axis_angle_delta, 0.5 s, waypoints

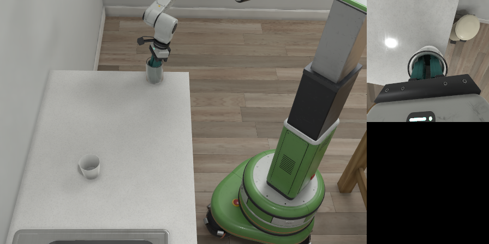R 556 273 973, 10 24 -96, 91 -42 -1, 17. Camera -488 1262 2265, 43 -50 -75, -72 -69 4

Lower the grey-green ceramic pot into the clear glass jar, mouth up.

position: -0.1 0.0 -0.3; rotation: 0.95 0.31 -0.05 0.1; gripper: 0.8
